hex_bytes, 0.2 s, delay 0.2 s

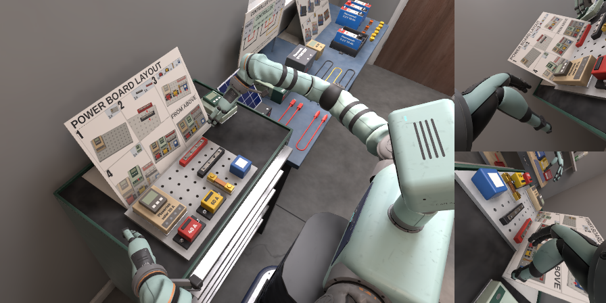R 45 735 727, -26 96 15, -59 -4 -80, 64, tips 12 1 104, 18 77 105, 3 77 105. L -135 693 249, -30 91 30, 46 41 -79, 77, tips 13 6 105, 18 -84 106, 3 -84 106. Base. Camera 830, 8 78 62, 100 -10 0

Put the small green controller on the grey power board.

6B16618A48447528243538008008008008008008008008008008008008008008000B1800800800800800800800800800800800800
